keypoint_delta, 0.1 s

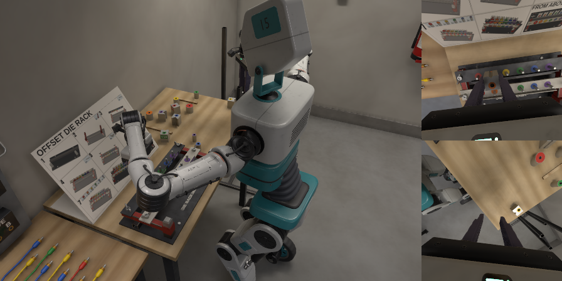R 156 811 1413, 0 100 0, -36 0 93, 48. L -265 872 860, 0 100 0, 39 0 92, 38. Base. Camera 1004, -1 63 77, 100 1 0

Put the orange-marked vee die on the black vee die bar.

L501505501496500490504500509 B500500500
